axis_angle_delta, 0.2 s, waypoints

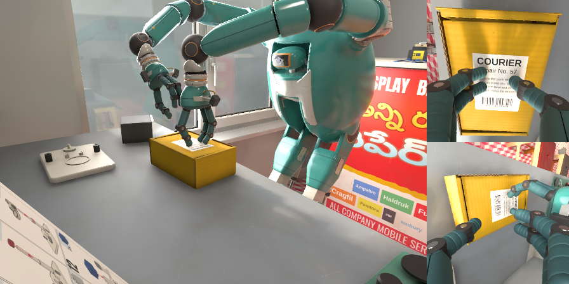R 605 -22 164, -11 64 -76, -11 75 65, 45, tips 0 -32 146, 12 31 146, -12 30 147. L 597 95 97, 2 0 -100, 99 11 2, 30, tips 0 24 146, 12 -23 147, -12 -23 146. Base. Camera 983 739 344, -54 -78 -32, -82 57 0

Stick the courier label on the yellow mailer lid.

right position: 0.1 -3.6 2.4; rotation: -0.77 -0.14 0.62 2.4; gripper: 4.5; thumb: 0.0 0.0 -0.1; index: 0.0 0.0 0.0; middle: 0.0 0.1 0.0
left position: 0.1 -0.3 1.1; rotation: 0.22 0.64 -0.73 0.8; gripper: 3.4; thumb: 0.0 0.5 0.2; index: 0.0 0.0 0.0; middle: 0.0 0.0 0.0
base: 0.0 0.0 0.0
